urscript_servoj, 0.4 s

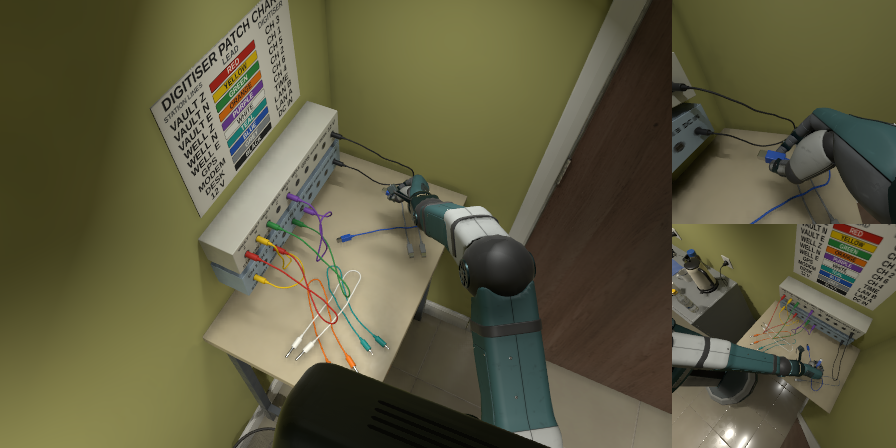R joints -22 48 89 -10 58, 722 302 1009, 22 64 -74, 93 -36 -3, 1, tips 15 35 124, 16 58 125, 7 45 62. Torso joints 713. Base. Camera -62 211 2004, 54 18 -82, 25 -97 -4
servoj([-0.3776, 0.8440, 1.5589, -0.1770, 1.0107])
rq_move(252)
set_thumb([0.015, 0.035, 0.124])
set_index([0.016, 0.058, 0.125])
set_middle([0.007, 0.045, 0.062])
set_torso([0.713])
set_base([0.000, 0.000, 0.0000])

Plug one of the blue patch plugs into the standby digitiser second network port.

servoj([-0.4578, 0.9977, 1.2743, -0.0232, 1.0253])
rq_move(255)
set_thumb([0.020, 0.062, 0.112])
set_index([0.021, 0.028, 0.109])
set_base([0.000, 0.000, 0.0007])
